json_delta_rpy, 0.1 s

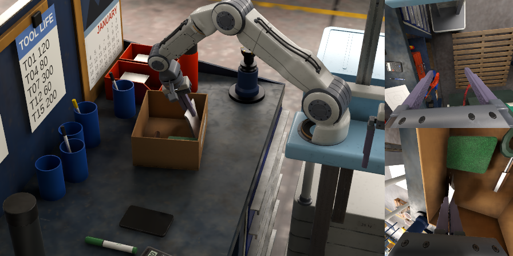R 112 -603 81, -26 30 -92, 15 -93 -35, 2. L 609 -30 384, 0 0 -100, 0 100 0, 80. Camera 1718 -129 1223, -78 -23 -58, -28 96 0

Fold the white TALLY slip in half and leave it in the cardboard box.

{"right": {"position": {"x": 1.4, "y": -8.0, "z": -6.1}, "grip": 0.06}}
